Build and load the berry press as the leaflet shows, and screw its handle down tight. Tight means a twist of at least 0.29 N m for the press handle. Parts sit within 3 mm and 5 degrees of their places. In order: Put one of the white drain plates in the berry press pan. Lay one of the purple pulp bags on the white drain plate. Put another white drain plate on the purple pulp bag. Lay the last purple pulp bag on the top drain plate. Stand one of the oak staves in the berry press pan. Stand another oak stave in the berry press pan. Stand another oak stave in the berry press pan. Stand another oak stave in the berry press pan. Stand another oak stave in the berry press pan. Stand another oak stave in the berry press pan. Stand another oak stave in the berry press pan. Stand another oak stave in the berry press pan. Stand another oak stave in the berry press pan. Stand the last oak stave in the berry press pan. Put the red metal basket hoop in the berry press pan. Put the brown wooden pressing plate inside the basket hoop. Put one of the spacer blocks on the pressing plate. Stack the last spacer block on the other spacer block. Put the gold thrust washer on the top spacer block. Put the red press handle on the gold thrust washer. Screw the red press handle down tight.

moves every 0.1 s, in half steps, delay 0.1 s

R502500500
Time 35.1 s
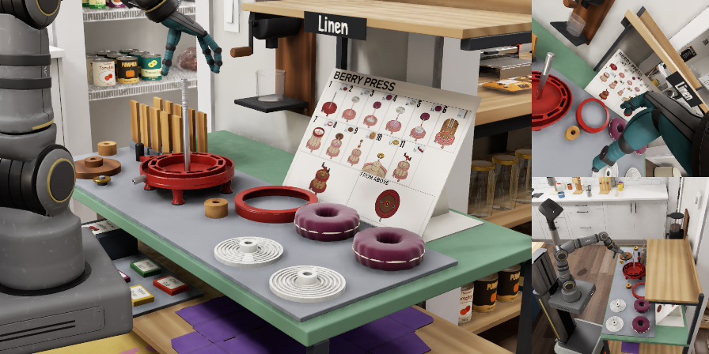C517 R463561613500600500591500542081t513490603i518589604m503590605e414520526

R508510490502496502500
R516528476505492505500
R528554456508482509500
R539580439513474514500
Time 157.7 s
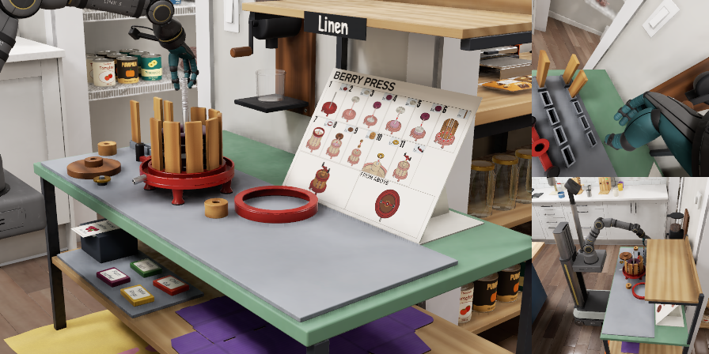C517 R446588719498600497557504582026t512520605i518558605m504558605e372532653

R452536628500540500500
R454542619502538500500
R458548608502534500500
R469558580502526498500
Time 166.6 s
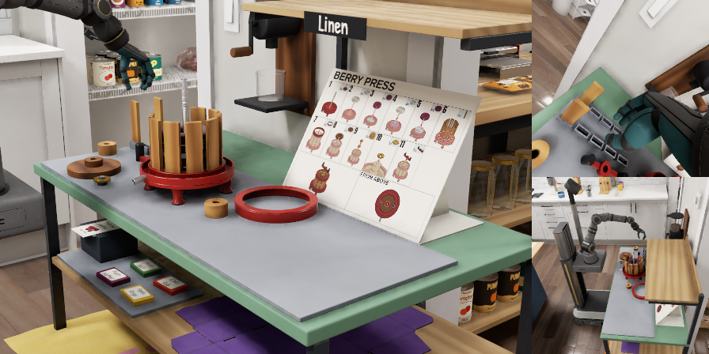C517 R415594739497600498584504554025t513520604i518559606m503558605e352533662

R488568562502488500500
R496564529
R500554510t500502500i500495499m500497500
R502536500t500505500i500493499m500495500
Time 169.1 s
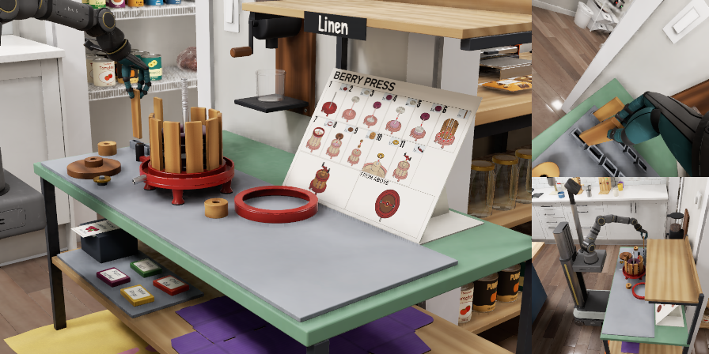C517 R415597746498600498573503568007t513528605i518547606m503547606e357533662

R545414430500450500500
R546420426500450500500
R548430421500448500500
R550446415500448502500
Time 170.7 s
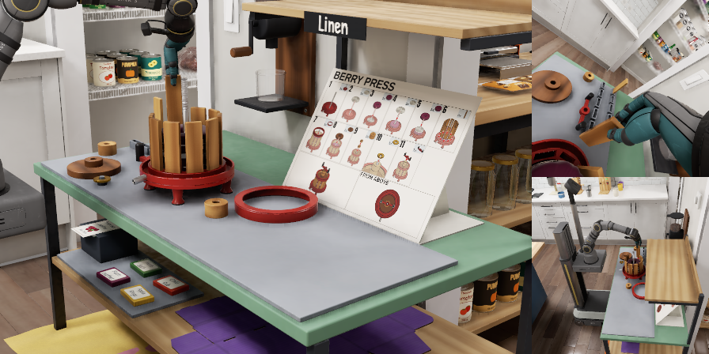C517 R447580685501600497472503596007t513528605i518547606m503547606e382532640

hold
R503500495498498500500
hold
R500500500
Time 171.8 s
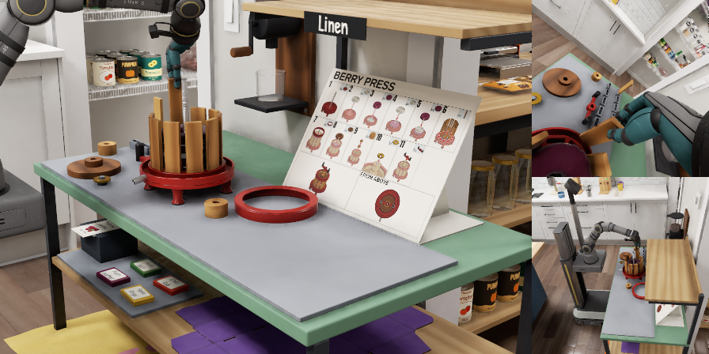C517 R448580682501600496468504595007t513528605i518547606m503547606e384533640

R502532479502494500500t499505498i500497498m500498499
R504544479500494500500
R504542487
R501536496
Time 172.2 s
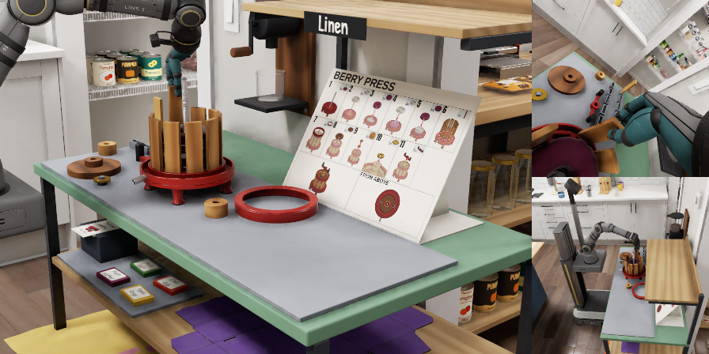C517 R449586680501600497465504594007t512528605i518547605m503547606e384533640

R500530500
R500522500
R500516500
R500514500
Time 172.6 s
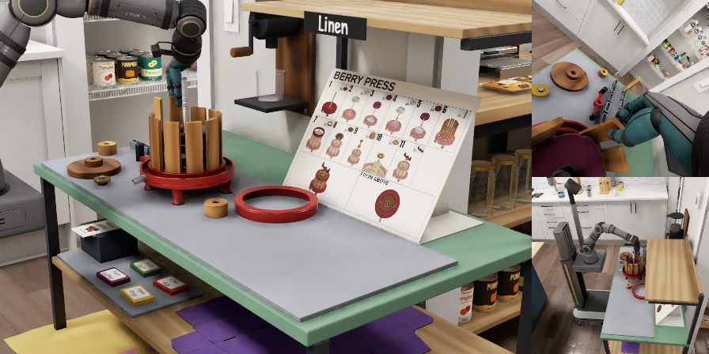C517 R449591679501600496465504594007t512528605i518547605m503547606e385533640

R500512500
R502514500
R502516498
R502518498
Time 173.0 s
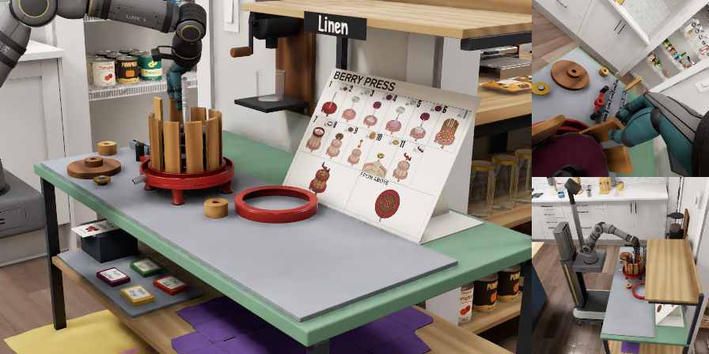C517 R449593679501600496465504594007t511528605i518547605m503547606e385533640

R502518498
hold
hold
hold
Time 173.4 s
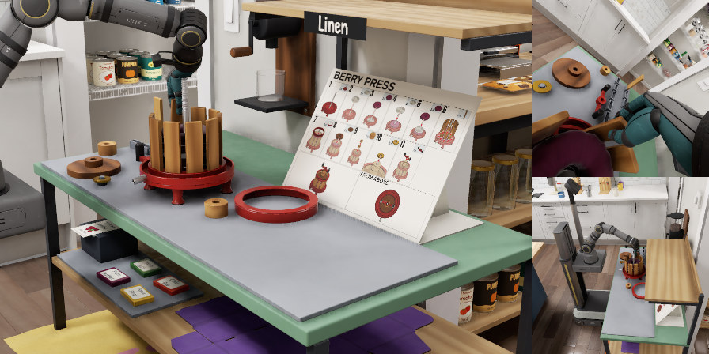C517 R449595679501600496465504594006t511528604i518547605m503547606e385534640

hold
R500484502t502505499
R499468506500502500500
R498450511
R497442515500504500500
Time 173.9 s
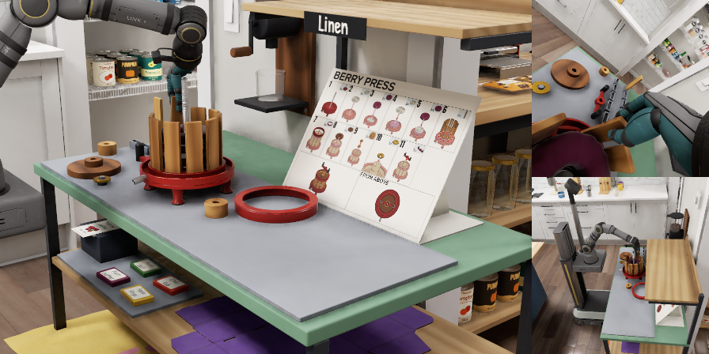C517 R449591680501600496466504594007t512528605i518547605m503547606e385533640

R497444515
R496452513500504500500
R500470508
R501484504
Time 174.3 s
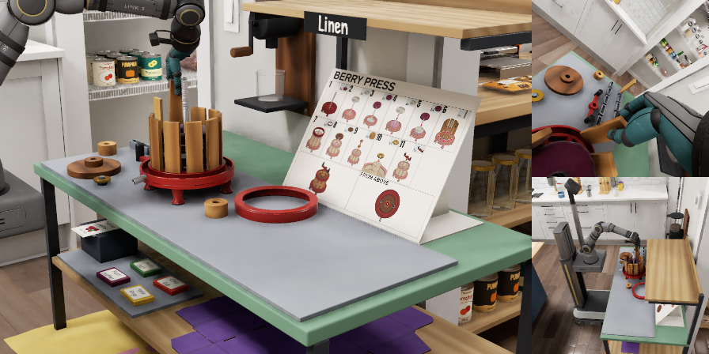C517 R448583682501600496468504595007t512528605i518547605m503547606e384532640

hold
hold
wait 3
R506518489500496500500
R512534477500494500500
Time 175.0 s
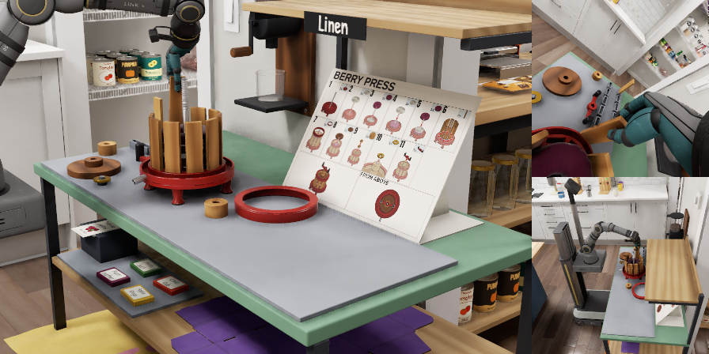C517 R448583682501600496468504594007t512528605i518547605m503547606e384533640

R512546477
R507546486
R503540495500498500500
R502534500
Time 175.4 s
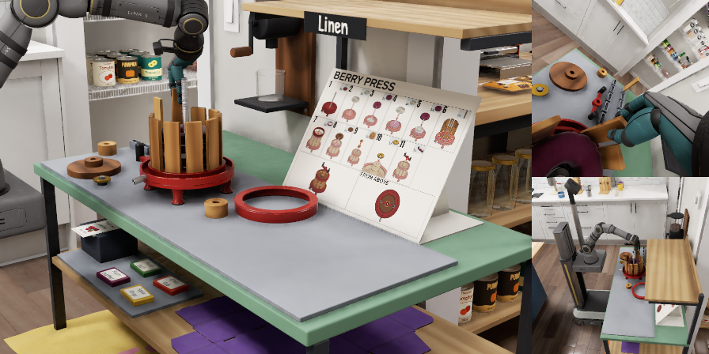C517 R450590680501600496465504594007t512528605i518547605m503547606e386534640

R502524500
R500516500
R500512500
R500512500
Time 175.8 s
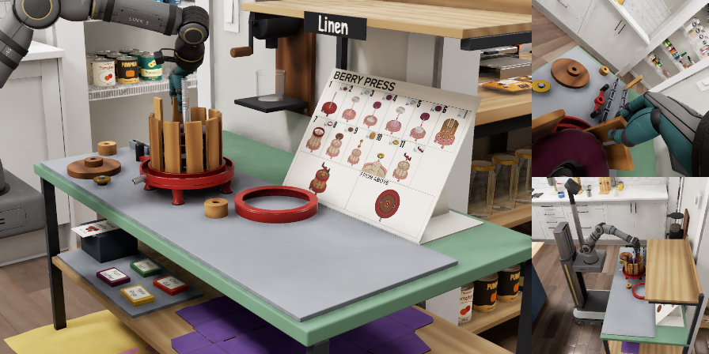C517 R450594680501600496465504594007t512528605i518547605m503547606e386534640

R498512498
R498512498
R498508498
hold
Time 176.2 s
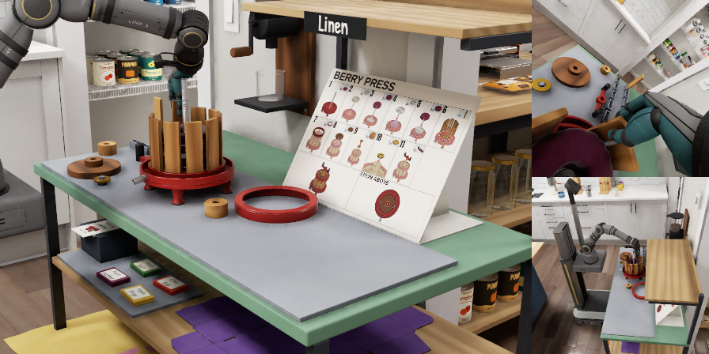C517 R449596679501600496465504594007t512528605i518547605m503547606e386534640

hold
hold
R500506500t501504499i500498500
R500512500t500501500i500499500m500499500
R500516500t500499500i500500499m500501500
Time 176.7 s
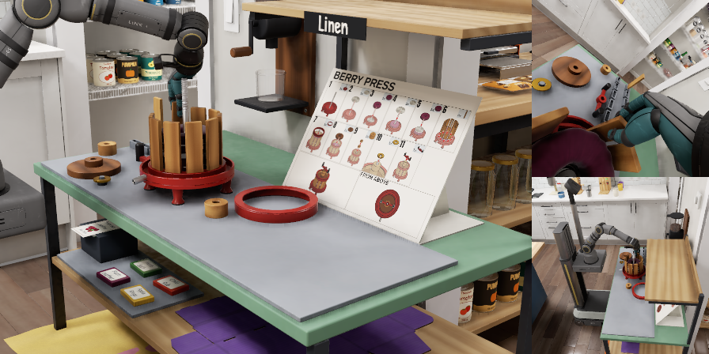C517 R449597679501600496465504594007t512528605i518548606m503547606e386534640

R500512498t500499500i500501500m500502500
R500490498t500498500i500502500m500502500
R500464500t500498500i500503500m500503500
R501452506500504500500t500495500i500506500m500507500
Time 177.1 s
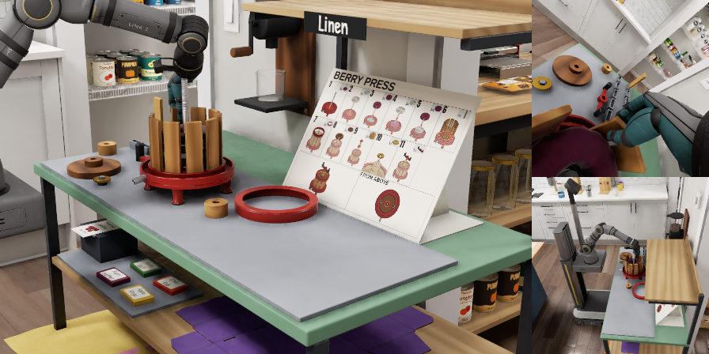C517 R449597679501600496465504594012t512525605i518549605m503549606e386534640

R499452516500508500500t501493499i500509500m500510499
R496454540500520500500t501496499
R492448565500530500500m501504500
R491442587500540500500
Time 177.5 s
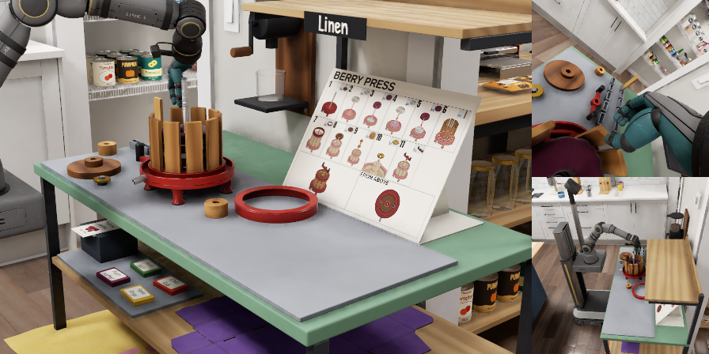C517 R449589685501600496473504596025t513520604i518558605m503559605e384533641

R491436598502546500500e469490527
R488440604502550500500
R485446609502550500500
R480458616502550500500
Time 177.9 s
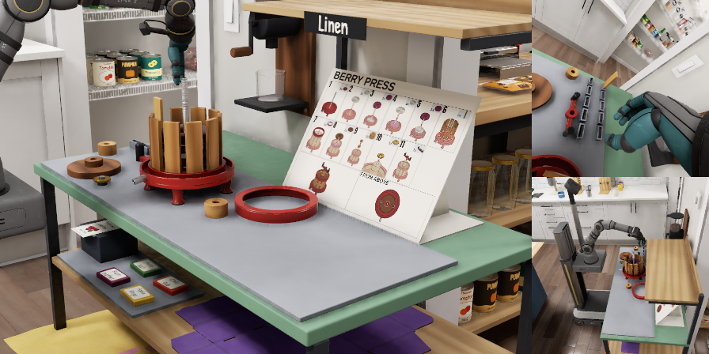C517 R447579701500600496500504600026t513520604i518558605m504559606e379531645

R477474621502550500500
R472492628502550500500
R469508633500548500500
R465526631500548500500
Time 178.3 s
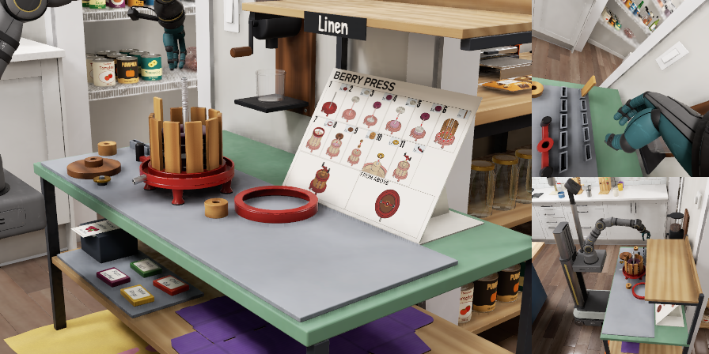C517 R442576722499600496528504596026t513520604i518558605m504559606e375533653

R462538628500548500500
R458552618502550500500
R459562610502550498500
R458574598502550498500
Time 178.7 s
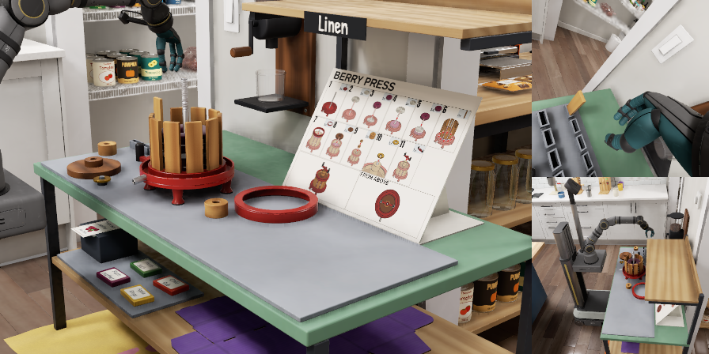C517 R436583742497600497554504584026t513520604i518558605m504559606e371539664

R458580588500550498500
R460580577500546500500
R464574566502542500500
R473566548502532500500
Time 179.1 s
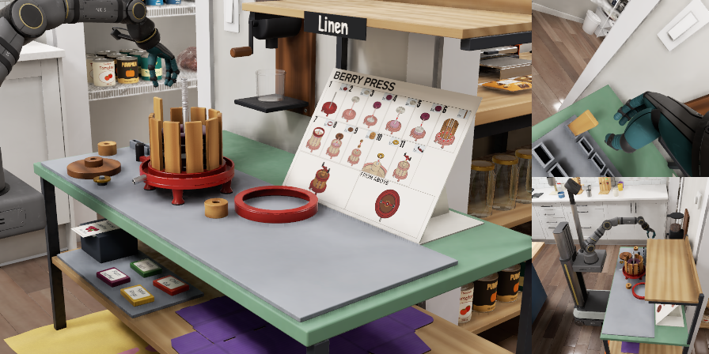C517 R429596756497600497574504567026t513520604i518558605m504559606e366548675

R482558530502520500500
R491550514500510500500
R497544505t500502501i500498500m500496500
R502532500t500504501i500495500m500494500
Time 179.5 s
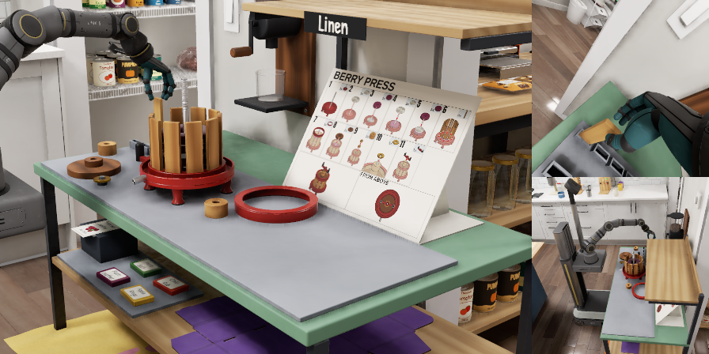C517 R426606760497600498580504560025t513520604i518558605m504558606e364554679

R502518500m500494499
Rt500505500i500495500m500494500
Rt500506500i500495500m500494500
Rt500506500i500495500m500495500
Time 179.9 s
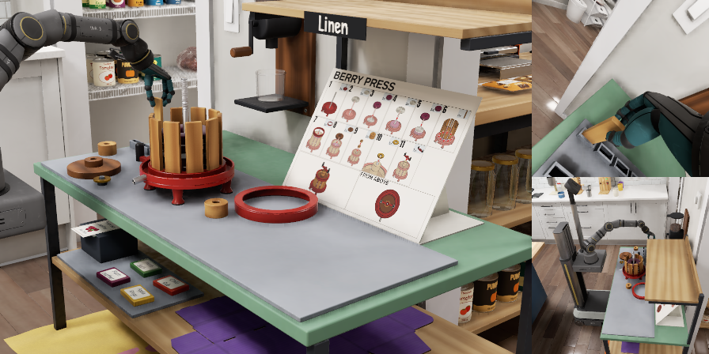C517 R427608761497600498580504560012t513526605i518552605m504550606e364554679

Rt500505500i500495500m500494500
Rt500504500i500495500m500498500
Rt500501499i500494500m500500499
Rt500506498i500498499m500498498
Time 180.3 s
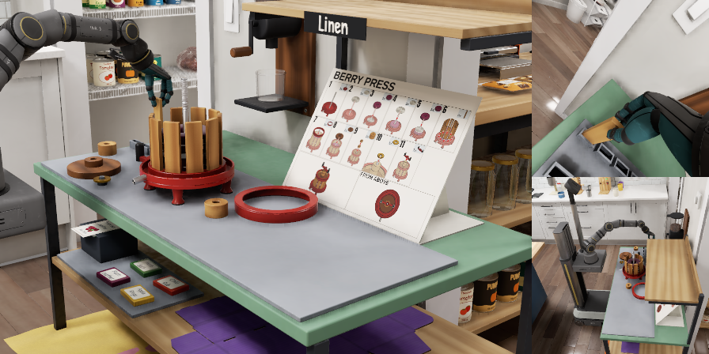C517 R427608760497600498580504560007t513528605i518548606m504548606e364554679

R502500498t500507498m500497499
R501500496
Rt500506499i499498499
hold
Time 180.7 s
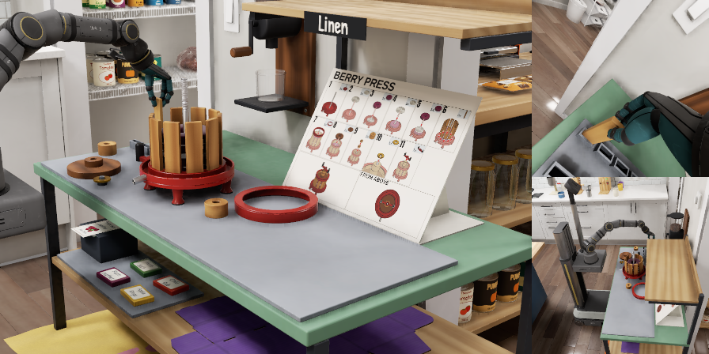C517 R427608760497600498580504560007t513529605i518548606m504548606e364554679

hold
hold
R502474498e496498501
R501450496500502500500
R500434482502510500500
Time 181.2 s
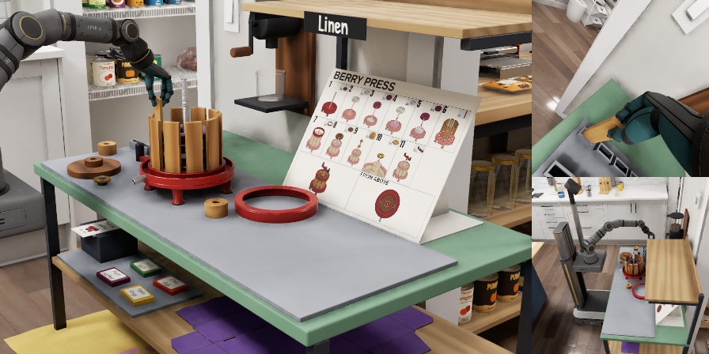C517 R427605760497600498580504560007t513529605i517548606m504548606e364553679

R497434462500518500500
R493434436500532500500
R491432416500540500500
R491432402500548500500
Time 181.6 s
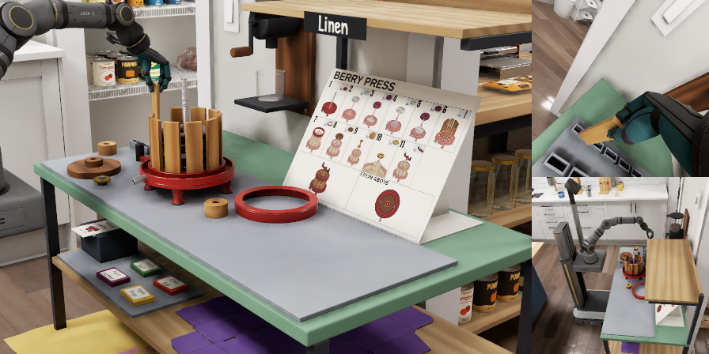C517 R426594752497600499588503548007t513529605i517549606m504548606e358546675

R493436393500550500500
R495446385498550500500
R498458376498552500500
R502476367498552500500
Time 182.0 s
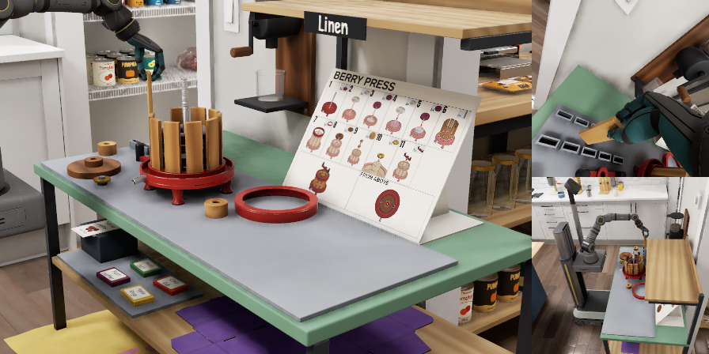C517 R424585734497600500598503522007t513529605i517549606m504548606e349536667

R505490360498552500500e457462445
R512500355498550500500e463468446
R518506354498550500500
R529510358498550500500
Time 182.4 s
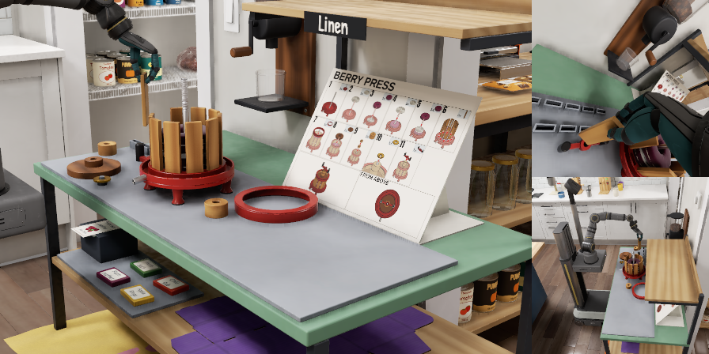C517 R426584711497600501600503493007t513529605i517549606m504548606e343530657

R536512362498552500500
R547514366498552500500
R552514371498552500500
R555514379498548500500
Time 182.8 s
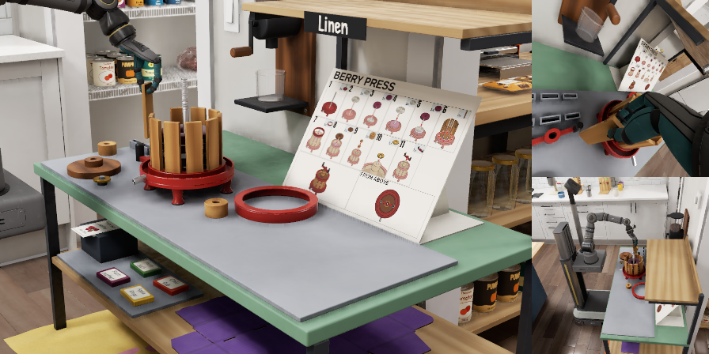C517 R432586689497600502593504465007t513529605i517549606m504548606e342528654

R553512389498544500500
R544510412500536500500
R532510435500526500500
R517506464
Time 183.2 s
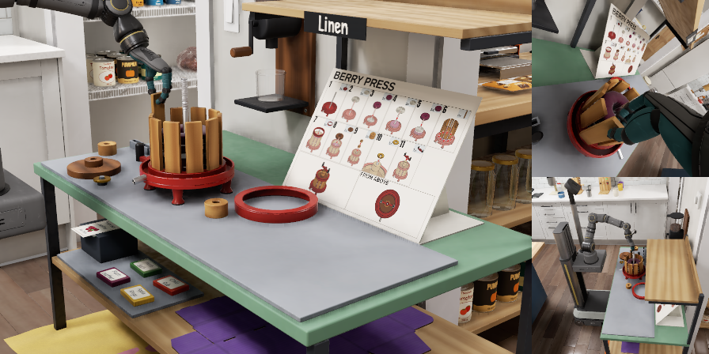C517 R440588673497600503583504445007t513529605i517549606m504548606e346529656

hold
R503500495498502498500
hold
hold
